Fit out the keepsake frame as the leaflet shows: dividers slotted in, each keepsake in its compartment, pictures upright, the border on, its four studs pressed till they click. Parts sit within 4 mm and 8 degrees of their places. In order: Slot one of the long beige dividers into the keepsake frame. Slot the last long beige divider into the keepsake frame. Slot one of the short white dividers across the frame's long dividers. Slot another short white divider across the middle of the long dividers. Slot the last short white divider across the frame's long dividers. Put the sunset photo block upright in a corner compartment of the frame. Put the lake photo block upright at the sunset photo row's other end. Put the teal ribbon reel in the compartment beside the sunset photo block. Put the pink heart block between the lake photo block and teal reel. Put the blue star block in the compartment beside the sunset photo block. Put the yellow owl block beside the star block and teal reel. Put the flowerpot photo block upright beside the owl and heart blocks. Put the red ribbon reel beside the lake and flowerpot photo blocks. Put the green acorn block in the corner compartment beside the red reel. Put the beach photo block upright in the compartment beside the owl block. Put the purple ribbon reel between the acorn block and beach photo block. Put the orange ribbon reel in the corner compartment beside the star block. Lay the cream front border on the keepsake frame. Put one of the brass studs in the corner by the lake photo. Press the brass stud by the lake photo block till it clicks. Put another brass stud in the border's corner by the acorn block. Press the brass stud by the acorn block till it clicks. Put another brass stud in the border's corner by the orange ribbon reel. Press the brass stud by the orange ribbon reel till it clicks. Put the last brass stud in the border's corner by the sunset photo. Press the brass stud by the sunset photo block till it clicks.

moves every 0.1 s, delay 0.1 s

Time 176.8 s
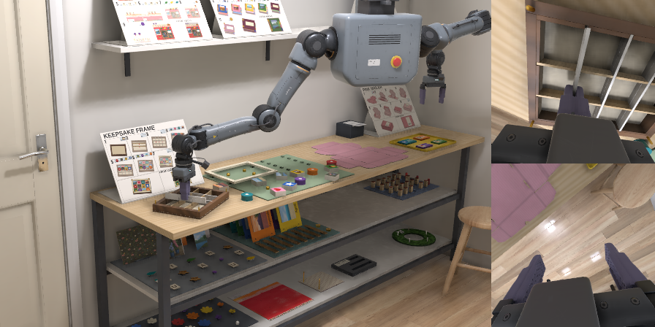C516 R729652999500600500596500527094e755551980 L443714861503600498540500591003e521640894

L498503501
L498502500
L499503500
L500504500501500502500
L500504500501500503500
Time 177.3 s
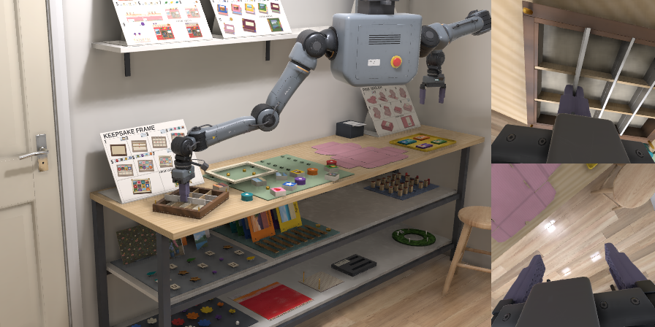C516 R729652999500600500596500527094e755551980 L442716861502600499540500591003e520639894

L501505500501500502500
L501506500
L500506500
L500505500
L500505500
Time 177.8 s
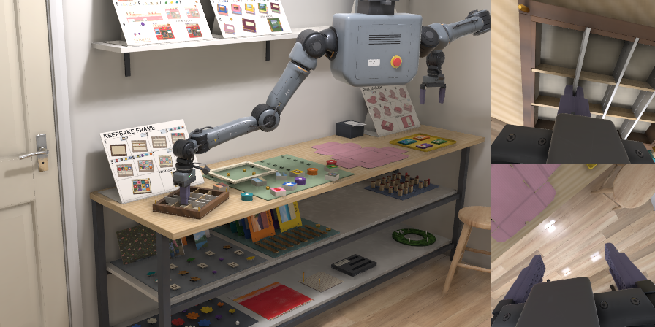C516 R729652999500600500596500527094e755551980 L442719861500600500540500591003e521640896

L500506500
L500505500
L500504500
L500503500500500500512
hold
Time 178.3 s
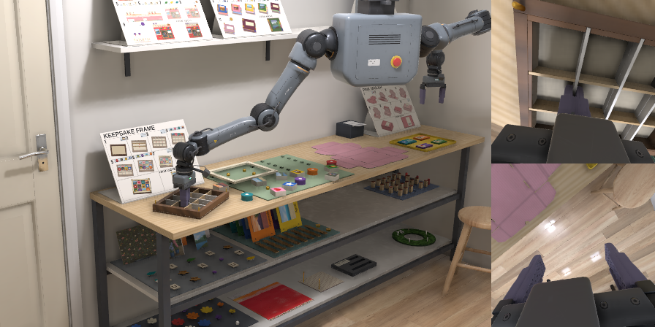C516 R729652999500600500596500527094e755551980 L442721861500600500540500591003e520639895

hold
hold
hold
hold
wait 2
L500491500
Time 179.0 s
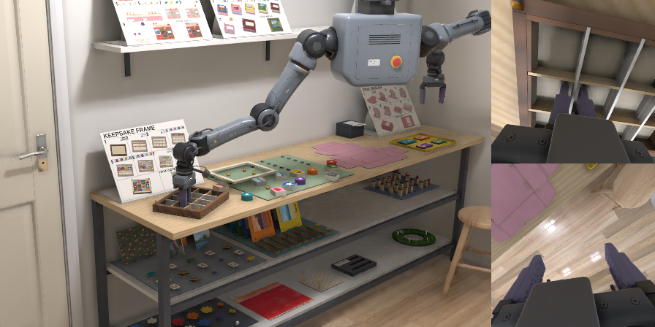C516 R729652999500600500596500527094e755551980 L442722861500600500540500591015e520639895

L500481500500500500540
L501470502500500500540
L503464506500501500540
L509472518500504500540
L517485531500508500540
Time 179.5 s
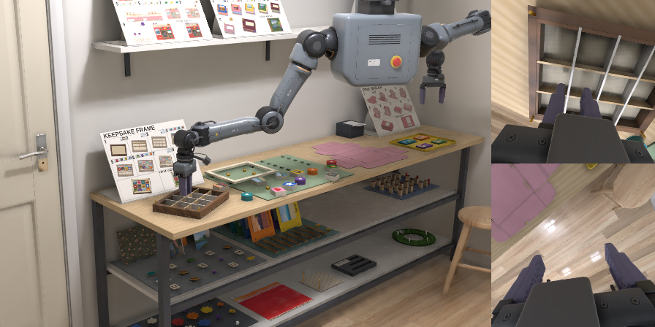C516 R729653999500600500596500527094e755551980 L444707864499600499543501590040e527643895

L525495545500511499500
L529499554500513499500
L531501557501514500500
L531501558501514500500
L531501558500514499500
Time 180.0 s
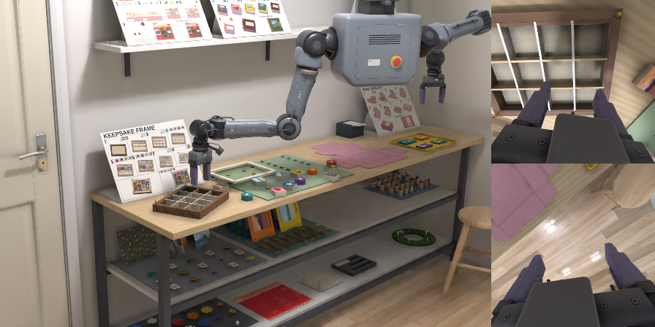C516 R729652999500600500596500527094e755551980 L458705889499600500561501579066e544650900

L530501557500514499500
L529503555501513500500
L527506550501512500500
L520513537500509499500
L512519523500505499500
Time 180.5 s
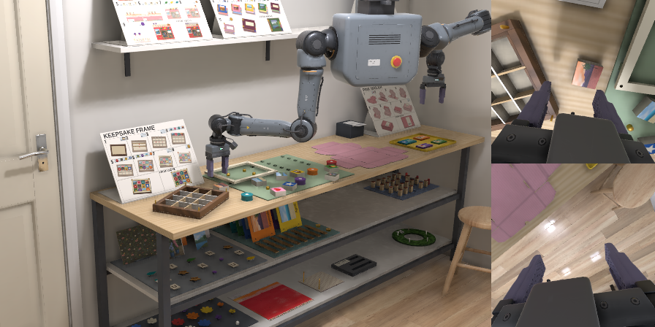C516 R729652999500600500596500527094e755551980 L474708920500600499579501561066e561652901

L505518511501503500500
L502513504
L500506500
hold
L500500500
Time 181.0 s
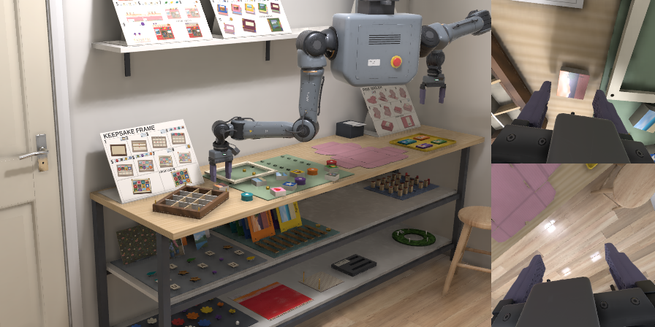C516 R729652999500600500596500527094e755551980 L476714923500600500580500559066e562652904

hold
L500501500
L499505499
L500509499
L501513499
L501516499500500500460
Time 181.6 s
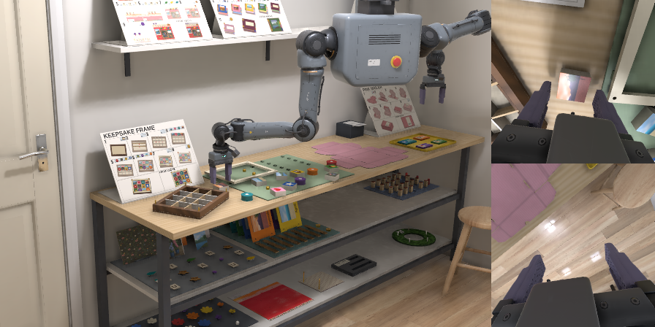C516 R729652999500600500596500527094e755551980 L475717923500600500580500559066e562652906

L500512500500500500460
L500506501500500500460
hold
L500500499500500500460
L500500499500500500460
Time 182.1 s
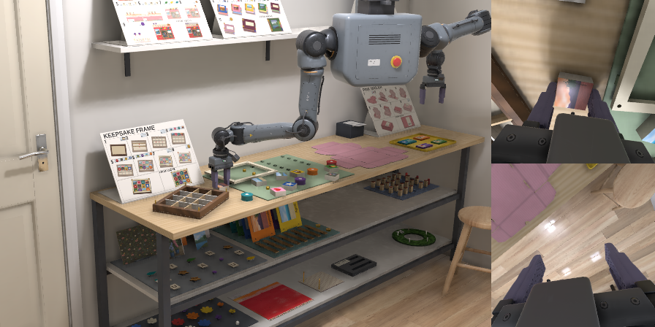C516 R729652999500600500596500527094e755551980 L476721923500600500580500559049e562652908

L500500500500500500490
L500500501500500500490
L500500500500500500490
hold
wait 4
L500491501
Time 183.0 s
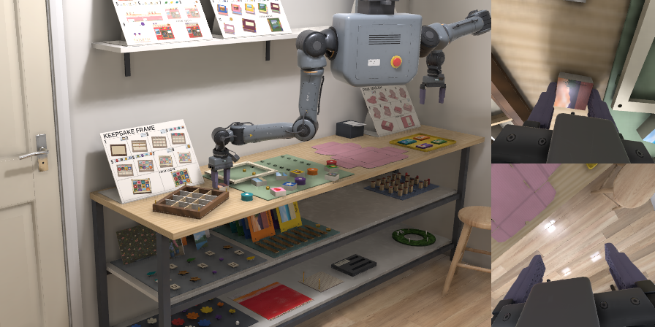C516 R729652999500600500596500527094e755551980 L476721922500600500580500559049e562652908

L500481500
L499470497500498500500
L498464493500494500500e492500480
L494472483500486500500
L491486474500479499500
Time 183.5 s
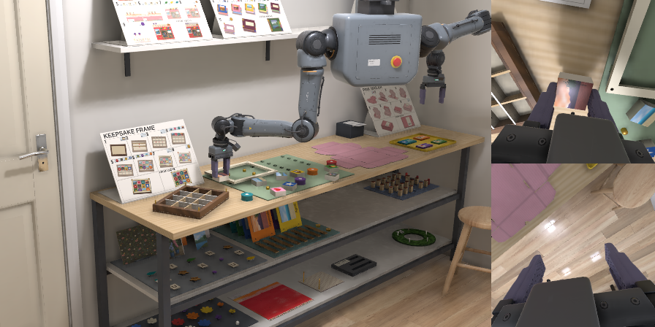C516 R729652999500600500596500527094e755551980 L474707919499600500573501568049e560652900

L489495465500472499500
L488499460500467500500
L487500458500466500500
L487500458499466500500
L487499458499466500500
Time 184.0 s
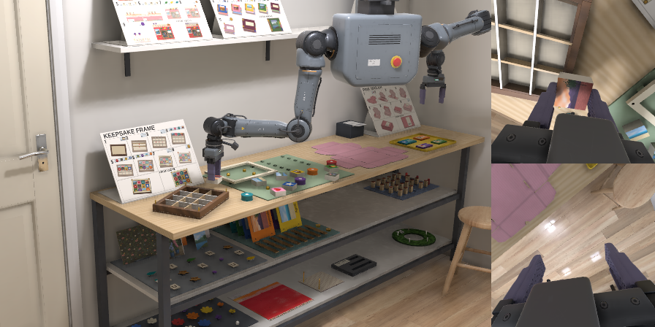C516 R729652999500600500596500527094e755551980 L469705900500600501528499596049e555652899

L487500457499466500500
L487500458500466500500
L487499458500466500500
L487499458499467500500
L487500458499467500500
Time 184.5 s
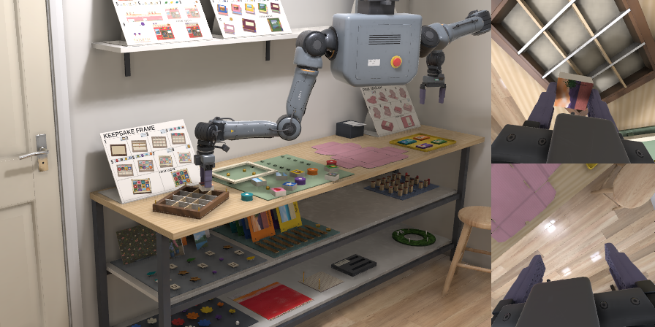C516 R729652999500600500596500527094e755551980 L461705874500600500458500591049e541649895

L488500458500466500500
L488500459500466500500
L488499461499469500500
L489499466499473500500e468483496
L492501476499480500500e476486498
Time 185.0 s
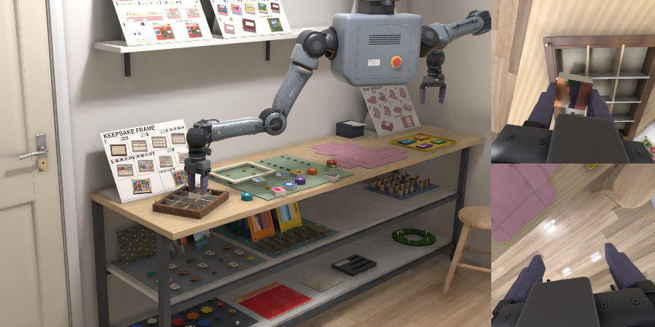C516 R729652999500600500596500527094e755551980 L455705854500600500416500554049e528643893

L496503486499488500500e486492500
L500507493
L500509499500499500500
hold
L499501500
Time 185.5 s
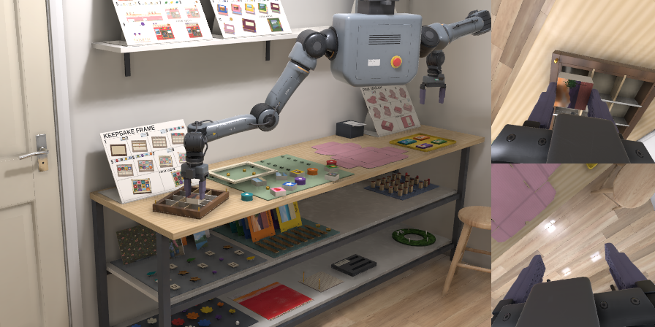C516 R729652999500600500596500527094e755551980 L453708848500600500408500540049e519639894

hold
hold
L500504500
L500508500
L499509501500501501500
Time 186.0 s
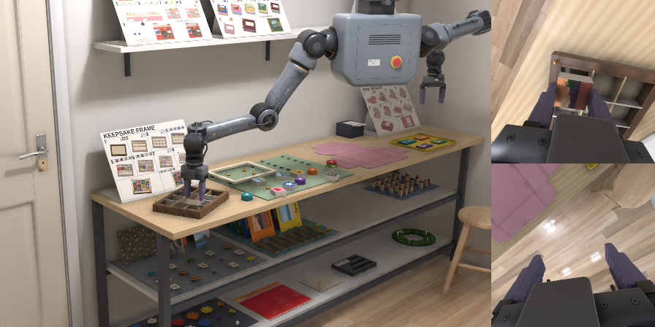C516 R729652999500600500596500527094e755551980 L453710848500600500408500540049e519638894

L499509500
L500510500
L500509500
L500508500
L500508500500500500510
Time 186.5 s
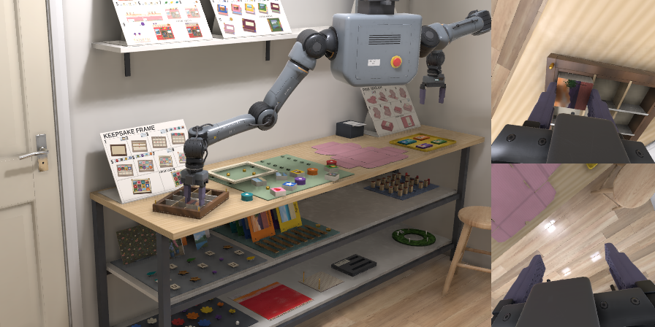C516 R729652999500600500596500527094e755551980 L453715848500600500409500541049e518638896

L500506500
L500503500
hold
hold
hold
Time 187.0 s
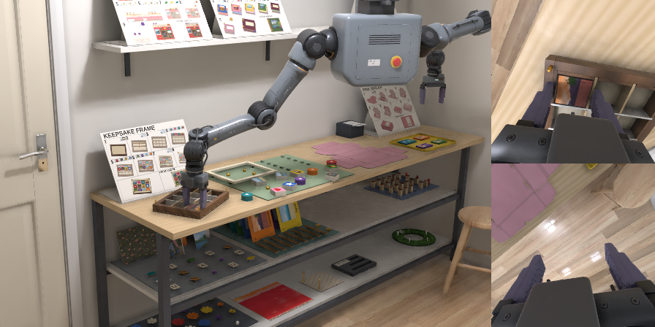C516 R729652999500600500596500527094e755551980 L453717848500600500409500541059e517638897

L500492500
L500483501499500500507
L500476505499502500500
L502473514500507500500
L503481530501515500500
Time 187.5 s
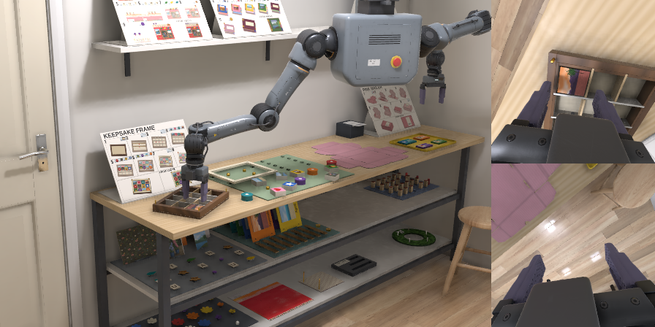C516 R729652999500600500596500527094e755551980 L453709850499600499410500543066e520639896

L506493547501522499500
L510500559500528499500
L513501563500531500500
L517501562501532500500
L519500561501533499500
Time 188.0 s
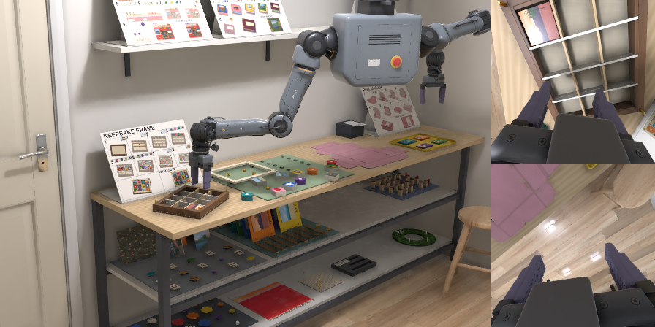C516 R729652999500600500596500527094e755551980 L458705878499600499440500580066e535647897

L522500558500533499500
L524501556501532500500
L527501553501532500500
L530500551501533500500
L533500547500532499500
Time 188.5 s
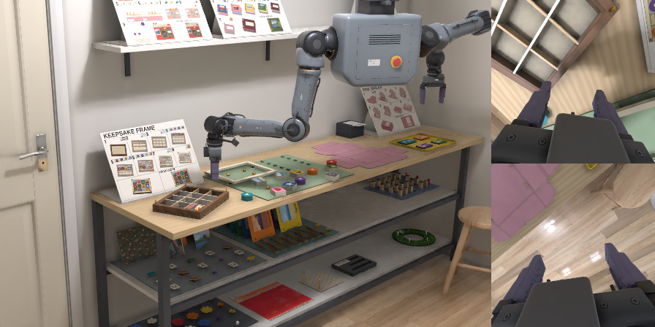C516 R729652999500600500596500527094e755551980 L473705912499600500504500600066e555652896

L536500546500532499500e521501491
L538500543501532500500e521500491
L541500541501532500500
L544500538500532500500
L546500536500532500500
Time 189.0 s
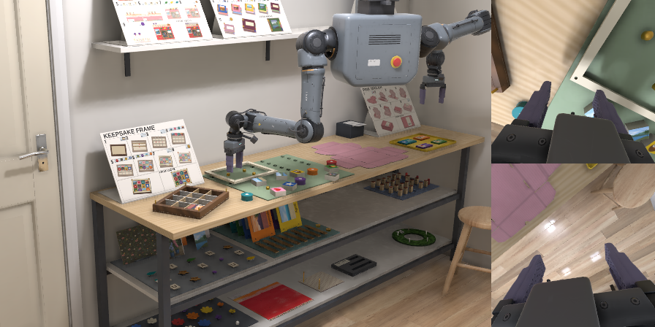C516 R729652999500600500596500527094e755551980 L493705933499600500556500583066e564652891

L549500534500532499500
L552500532500532499500
L555500529501532500500
L557501527501532500500
L556502524500530500500
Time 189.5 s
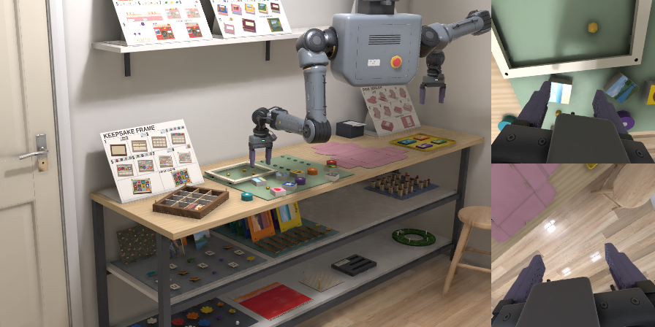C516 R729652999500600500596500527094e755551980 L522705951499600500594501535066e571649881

L551503519500526499500
L538509513500519499500
L524515508501512500500
L511515504501506500500
L503512500
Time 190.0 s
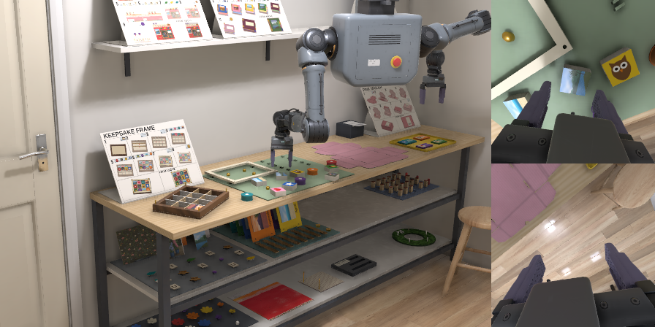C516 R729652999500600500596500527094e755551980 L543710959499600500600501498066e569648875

L499506500
hold
L500500500
hold
L500501500
L499505500
L499510500
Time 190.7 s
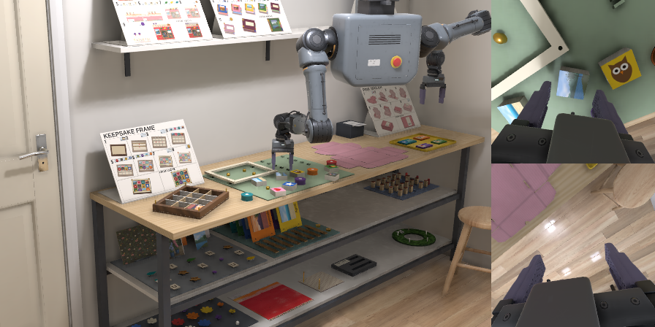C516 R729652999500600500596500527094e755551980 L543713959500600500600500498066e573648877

L500514500
L500515500500499500460
L500511499500499500460
L499506500500500500460
hold
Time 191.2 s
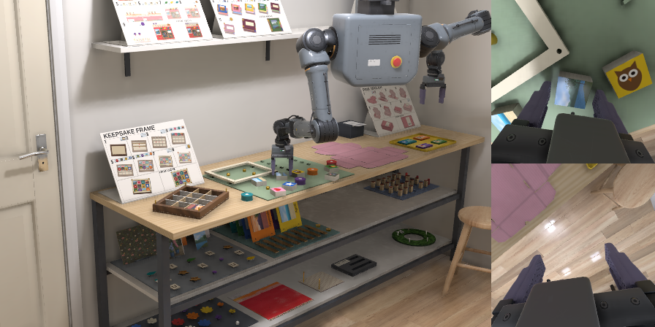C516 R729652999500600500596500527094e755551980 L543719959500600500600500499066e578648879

hold
L500500500500500500460
L500500500500500500490
L500500500500500500490
L500500500500500500490
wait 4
L500491500
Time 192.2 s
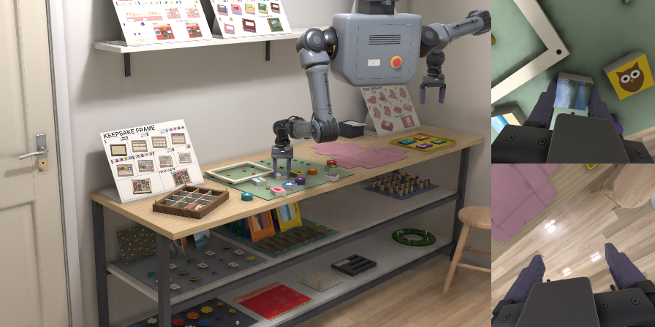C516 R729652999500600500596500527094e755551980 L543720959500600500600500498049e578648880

L499482500
L497472499500498500500
L493467498500495500500e469499491
L484476495499488499500
L473488492499481499500
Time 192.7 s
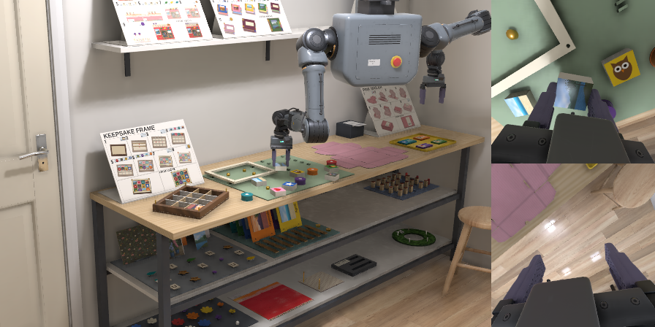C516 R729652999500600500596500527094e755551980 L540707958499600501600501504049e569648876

L465496489500474500500
L459499485500469500500
L458500483500467500500
L459500481499467501500
L460500479499467501500
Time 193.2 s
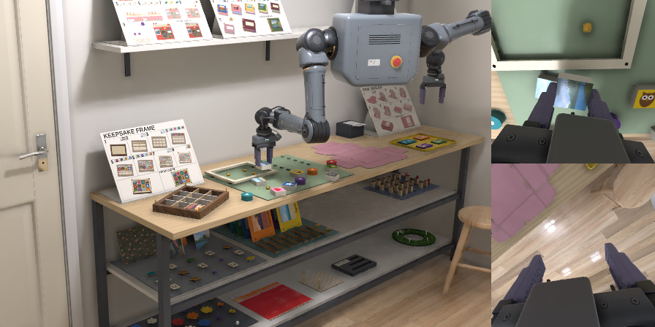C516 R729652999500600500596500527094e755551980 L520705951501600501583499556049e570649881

L462500478500467500500
L465500477500467500500
L466500475499468501500
L467500472499468501500
L469500471500467500500e486501506
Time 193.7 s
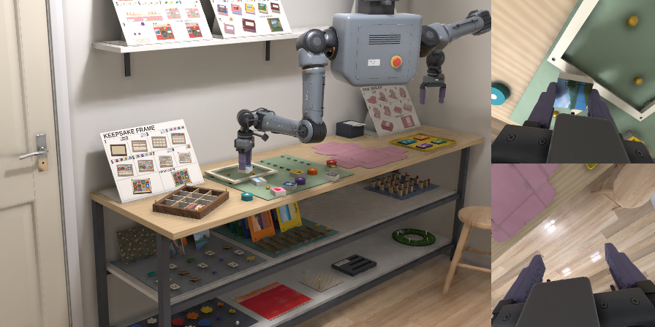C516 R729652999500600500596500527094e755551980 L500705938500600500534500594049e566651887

L471500470500467500500
L472499468499468500500
L474500466499468500500e492500505
L475500465500467500500
L478500464500467500500e493501506
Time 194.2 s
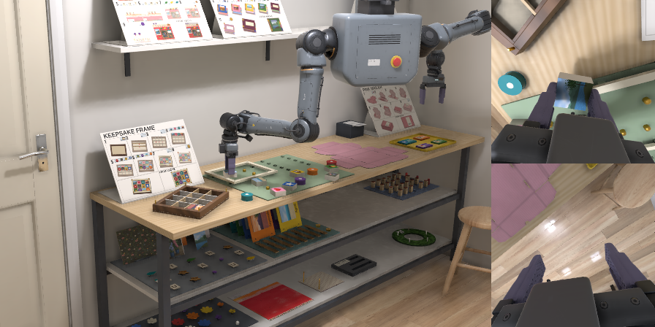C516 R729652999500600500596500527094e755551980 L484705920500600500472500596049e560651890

L478500461499468501500e492500503
L481500459499468501500e491500503
L483500459500468500500e489499502
L485500461500470500500e488499501
L487500464499474500500e490499501
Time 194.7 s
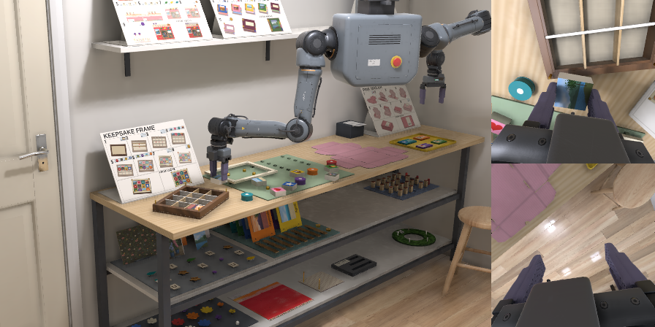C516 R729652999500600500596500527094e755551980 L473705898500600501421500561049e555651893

L492501475499482500500
L496504486500490500500
L498507494500495500500
L499508498
L500505500
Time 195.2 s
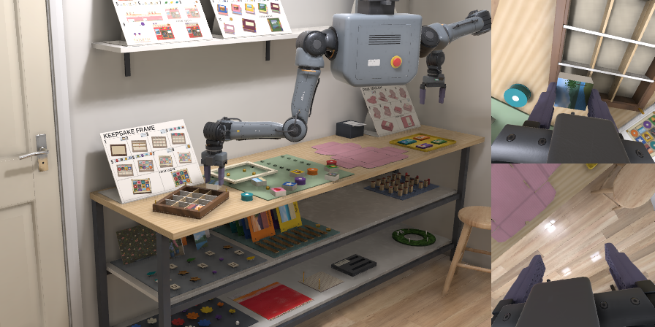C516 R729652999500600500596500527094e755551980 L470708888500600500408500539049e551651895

hold
L500500500
hold
hold
L500504500
L500508500500501501500
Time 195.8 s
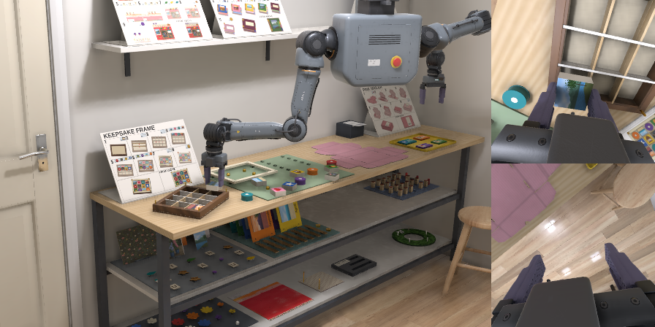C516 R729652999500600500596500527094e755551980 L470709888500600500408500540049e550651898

L501509501
L501510501
L500509499
L499508500
L500509500
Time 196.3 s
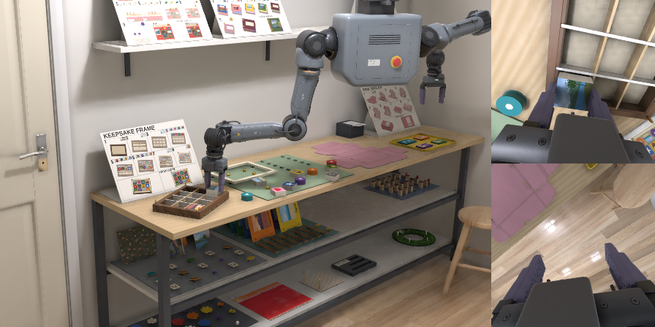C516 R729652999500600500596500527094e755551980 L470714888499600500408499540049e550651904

L500508501500500500510
L500506500
L500504500
hold
hold
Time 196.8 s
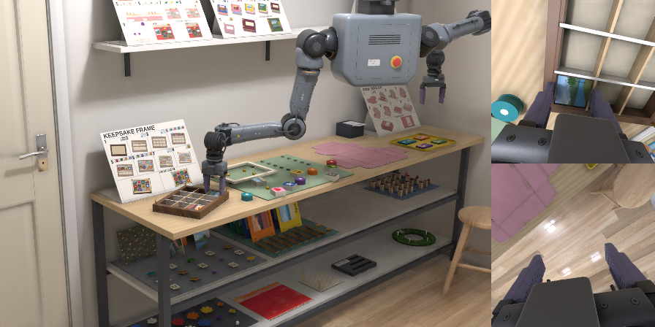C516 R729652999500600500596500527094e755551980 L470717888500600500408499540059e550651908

hold
L500491499500500500507
L500482500
L502475505500501500500
L505473514500502500500
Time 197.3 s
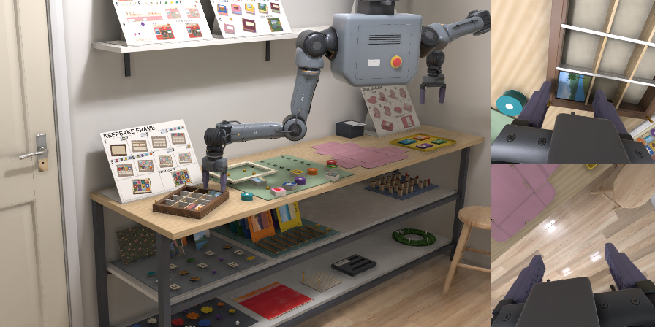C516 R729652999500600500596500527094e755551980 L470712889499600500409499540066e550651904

L512482530500504499500
L518493544500506499500e517500488
L525499554501508500500e519501496
L530500557501509500500e516501495
L532500555500509500500
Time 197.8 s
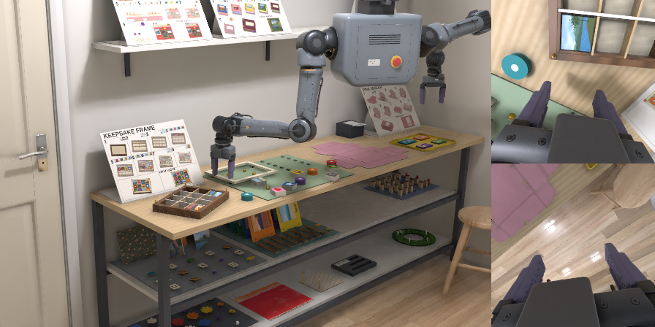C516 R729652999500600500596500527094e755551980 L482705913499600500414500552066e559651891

L534500553500509500500
L538500551501509499500
L540500549501509499500
L543500547501509500500
L545500545501509500500
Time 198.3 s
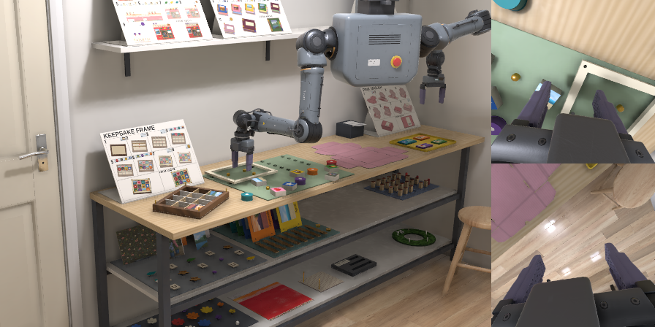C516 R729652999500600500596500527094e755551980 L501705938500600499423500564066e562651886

L545500541500509500500
L542499536500508500500
L532499525501506499500
L521500515501503499500
L510500507
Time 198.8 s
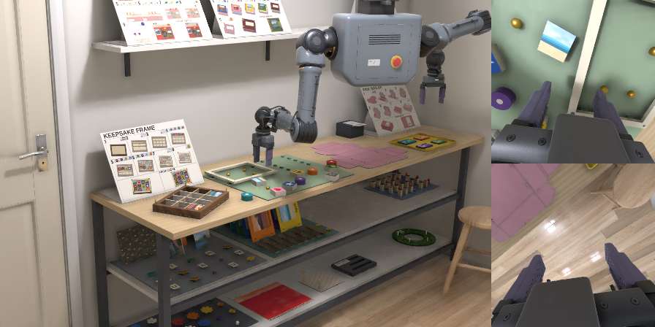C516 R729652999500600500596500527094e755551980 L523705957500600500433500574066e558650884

L502499502500501500500
hold
L499500500
hold
hold
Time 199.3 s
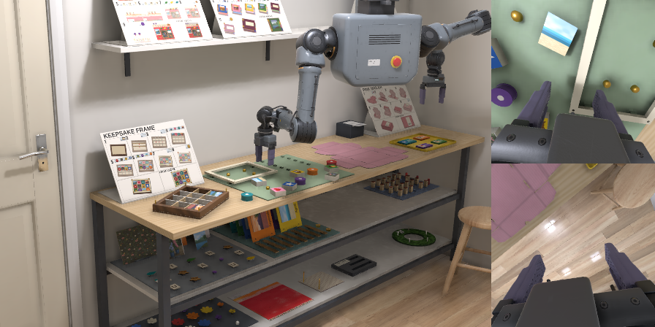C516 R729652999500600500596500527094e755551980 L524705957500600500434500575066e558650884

B497502500
B490506500
B480513500
B470520500
B461525500
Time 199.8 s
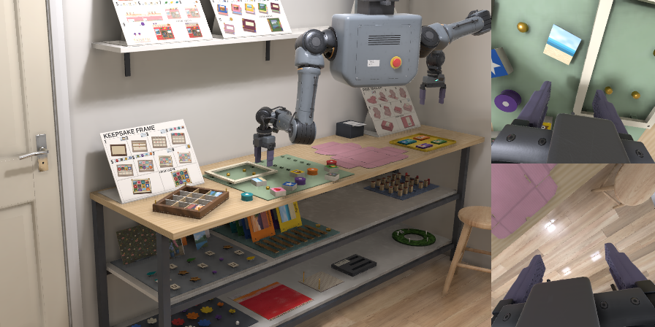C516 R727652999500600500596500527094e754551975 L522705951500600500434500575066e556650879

B454529499
B450532499
B448534499
B447534500
B449532500
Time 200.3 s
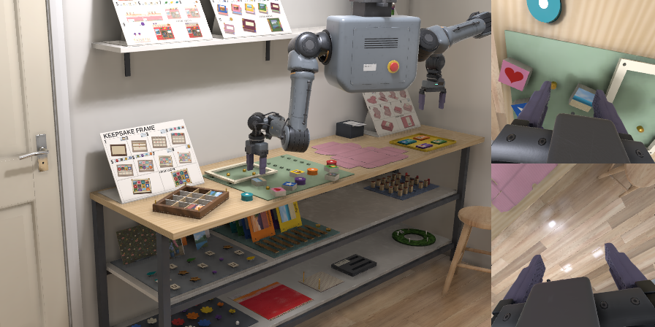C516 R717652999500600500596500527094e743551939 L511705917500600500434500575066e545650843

B453530500
B459526499
B467521499
B477515500
L501500503 B487508500
